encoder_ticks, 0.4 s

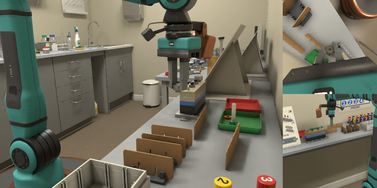R joints -25 -4 109 0 75 -60, 552 235 112, -1 1 -100, -100 9 1, 26. Camera 952 -253 244, -73 65 -24, 67 74 -4
1760,1999,3293,2054,2900,1369,26

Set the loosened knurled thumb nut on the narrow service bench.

1825,2001,3340,2049,2848,1887,20
